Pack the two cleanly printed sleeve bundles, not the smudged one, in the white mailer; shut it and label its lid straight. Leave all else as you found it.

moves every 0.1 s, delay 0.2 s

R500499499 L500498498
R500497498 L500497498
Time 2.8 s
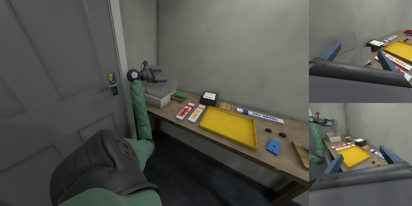C530 R642549302478507597593471523110e632653191 L519548438594507534530535411110e487657370 E557530

R499495498e499497501 L499495499e501498499
R499492498e499494501 L499491499e501494498
R499488499e498490501 L499487499e501490498
R500485499e499487501 L500484498e501488498
R500482498e499484501 L500482498e501485498
R500479498e499481501 L500479498e501482498
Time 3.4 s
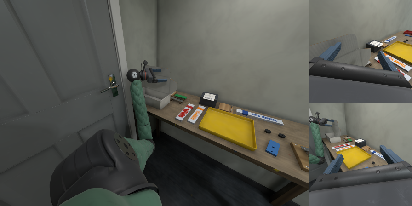C530 R642548302478507597593471523110e632653191 L519548439594507534530534411110e487657370 E557530

R499476498e500479501 L499475499e500479499
R499474499e501477502 L499473499e500477501
R500472499e502476503 L500472498e500476502
R500474499e501477503 L500473498e501478501
R500476498e500478501 L500475499e501479499
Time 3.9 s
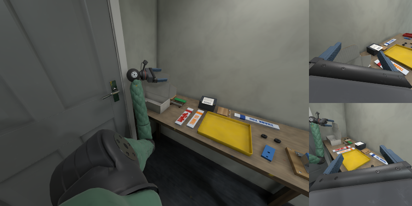C530 R642548302478507597593471523110e632653191 L519547438594507534530534411110e487656371 E557530

R499477498e499479501 L499477499e501480498
R499476498e499479501 L499476498e501480498
R499476499e499479501 L499476498e501479499
R500479498e498480500 L500478498e501481498
R500478498e499479501 L500477499e501480498
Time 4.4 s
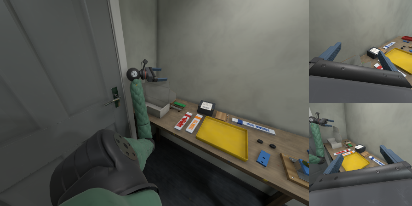C530 R642547302478507597593471523110e633652191 L519546438594507534530534411110e487656371 E557530

R500477498e500479502 L500476498e501479499
R500476499e500478502 L499475498e501479499
R500478499e498480501 L499478498e502481497
R499477498e499479501 L499477499e502479498
R499477498e499479501 L500476499e501479498
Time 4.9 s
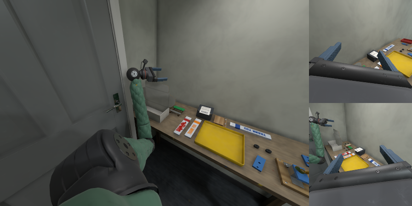C530 R642547302478507597593471523110e633652191 L519546438594507534530534411110e487655371 E557530

R499476498e500478502 L500475498e501479499
R500476498e499478502 L500475498e501479499
R500477498e499479501 L499477498e501480498
R500477498e500479502 L499476498e501480499
R499479499e499480501 L499478498e502481498
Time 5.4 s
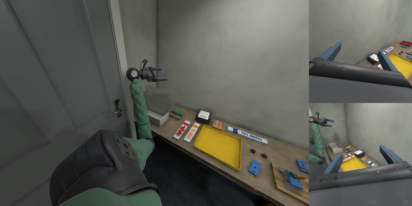C530 R642547301478507597593471523110e633652191 L519546438594507534530534411110e487656371 E557530

R499477499e499479502 L500476498e502479499
R500477498e499479501 L500477498e501480498
R500477498e499479502 L500477498e501480498
R500477498e499479502 L499477499e501480498
R499476498e500478502 L499476499e501479499
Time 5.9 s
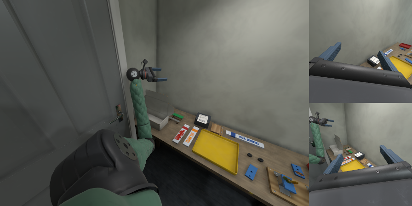C530 R642547302478507597593471523110e632651191 L519546438594507534530534411110e487654371 E557530

R499476498e499478501 L499476498e502479499
R499477498e499479501 L500476498e502479498
R500478498e499479502 L500476498e502479498
R500475498e500477502 L500474498e501478500
R500476498e500478502 L499476498e501479499
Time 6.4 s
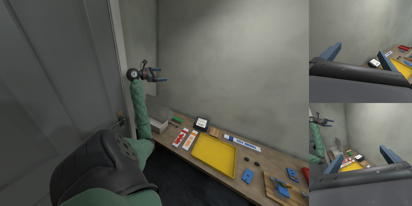C530 R642547301478507597593471523110e632652191 L519547438594507534530534411110e487656371 E557530

R499477498e500479502 L499477498e501480499
R499478498e499480502 L499477498e502480498
R499477498e499479502 L499477498e502480499
R500478498e499479502 L500477498e502480498
R500477498e499479502 L500476498e501479499
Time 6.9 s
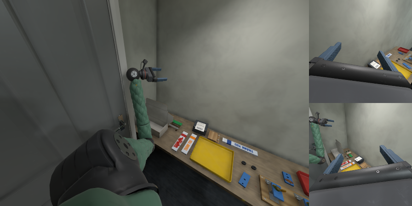C530 R642547301478507597593471523110e632652191 L519547438594507534530534411110e486656371 E557530

R500477498e500479502 L500476498e501479499
R499477498e500478502 L499477498e502479499
R499481498e498481501 L499480498e502482496
R500483498e495483500 L499483498e503484494
R500486498e496487501 L499486498e503487495
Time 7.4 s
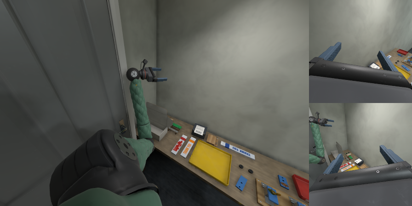C530 R642547301478507597593471523110e632652190 L519547438594507534530534411110e486656371 E557530

R500490498e498491502 L500489498e502491497
R499494498e500495502 L500493498e501496499
hold
hold
R500498498
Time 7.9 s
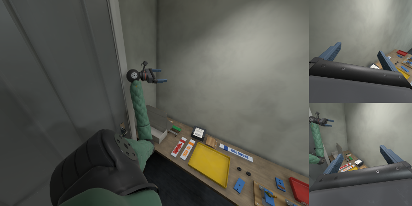C530 R642549301478507597593471523110e631654190 L519549438594507534530534411110e487657369 E557530

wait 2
E496501
E478505
E449511
E415519
E384526
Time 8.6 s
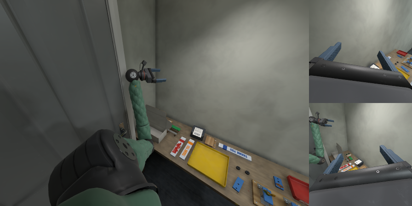C530 R640549304476507597592471525110e632653192 L514548438593507536532534412110e484657369 E556530

E360532
E348535
E348535
E358532
E381527
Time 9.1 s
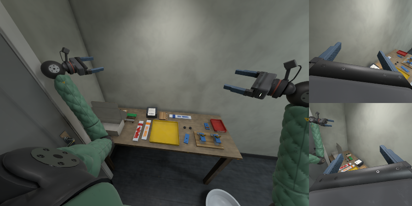C537 R588546362432507573569471566110e634651260 L413546419564507576570534437110e419655344 E528537

E413519
E448512
hold
hold
hold
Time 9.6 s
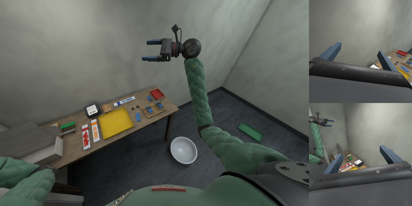C545 R490543388402507517514471595110e588648335 L316543327505507600594534493110e367652271 E490545

hold
hold
hold
R504500497498499503500 L504502504499501500500
R507501496495497506500 L507509510498501499500
R511504494490495512500 L513519520496502498500
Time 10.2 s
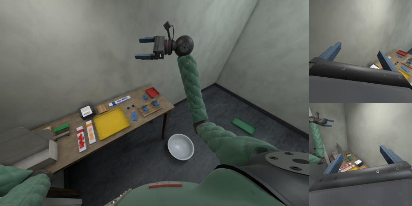C546 R481543388401507511509471595110e582648340 L311543317499507600594534498110e365651264 E487546

R515507492486493516500 L518526527494503497500e518513502
R518509490483492519500 L522532532493504496500e521514503
R519508490484492519500 L524531531493504496500e521513502
R512504493490495513500e497516477 L516520519495503498500e514508501
Re523499496 Le505503501
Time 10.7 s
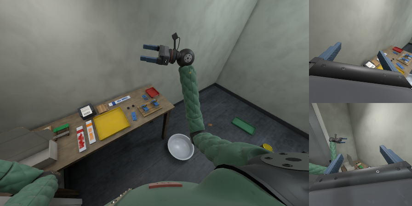C546 R487547384401483502503495600110e577660327 L318556330505516599595529490110e372656264 E487546

Re538489507 L502499499
Re540486509
Re539484509
Re538483509
Re537482508
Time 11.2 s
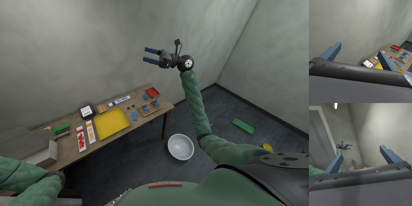C546 R489547383403476500500501600110e587661322 L321560334507519598595528488110e375659264 E487546

Re535481508
Re533480508
Re532479508
Re530478508
Re528478508
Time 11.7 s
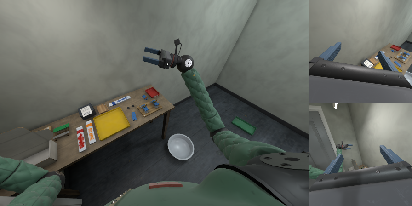C546 R489548383403476500500501600110e608651326 L321560334507519598595528488110e375659264 E487546

Re526478507
Re524477507
Re523477507
R502499499e521478507
Re519478507
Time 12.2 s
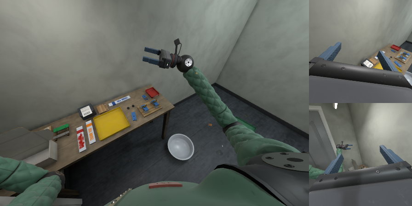C546 R489548383403476500500501600110e624639329 L321560334507519598595528488110e374659264 E487546

Re517478506
Re515479506
Re514479506
Re512481506
Re511481506
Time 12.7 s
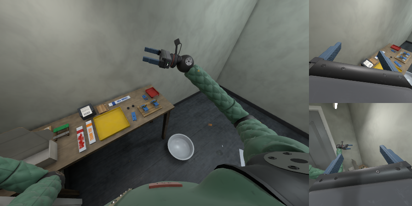C546 R489548383403476500500501600110e636627332 L321560334507519598595528488110e374658264 E487546

Re510483505
Re508483505
Re507484505
Re507484505
Re506485505
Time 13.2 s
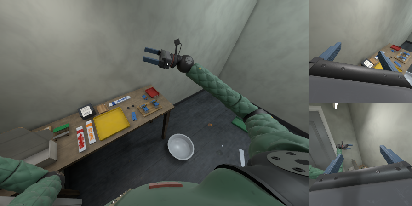C546 R489547383403476500500501600110e644616333 L321560334507519598595528488110e374659264 E487546

Re505486505
Re503487505
Re504487504
Re504487504
Re503487505
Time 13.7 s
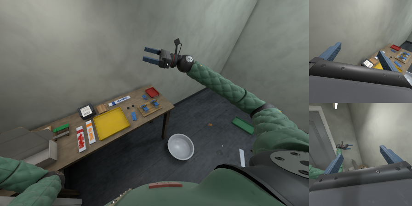C546 R489547383403476500500501600110e649607335 L321559334507519598595528488110e374659264 E487546

Re503488504
Re503488504
Re502489504
Re503489504
Re502489504
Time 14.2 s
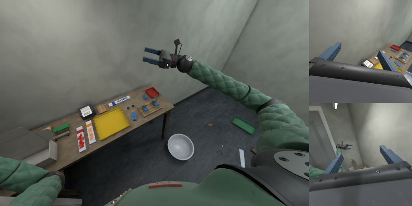C546 R489548383403476500500501600110e653599336 L321560334507519598595528488110e374659264 E487546

Re500489505
Re501490504
Re501489504
Re501489504
Re501490504
